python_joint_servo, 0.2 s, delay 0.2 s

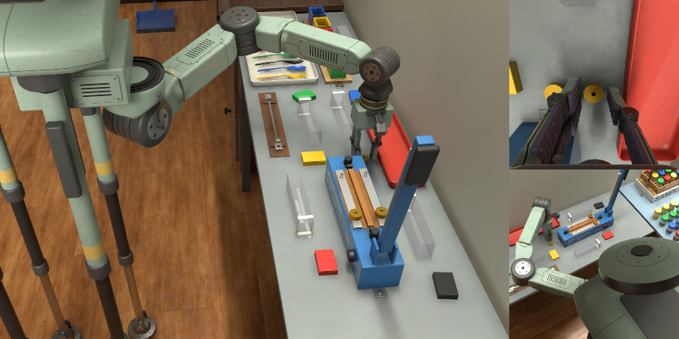R joints -52 98 87 97 82 92 46, 752 34 29, 0 0 -100, 100 0 0, 32. Torso joints 585. Base. Camera 354 -1019 921, 9 75 -66, 99 -11 1
arm.servo_j([-0.915, 1.705, 1.511, 1.686, 1.431, 1.613, 0.798])
arm.gripper.move(0.032)
torso.move(0.585)
base.move(0.000, 0.000, 0.000)

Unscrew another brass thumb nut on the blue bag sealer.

arm.servo_j([-0.902, 1.795, 1.420, 1.628, 1.336, 1.703, 0.825])
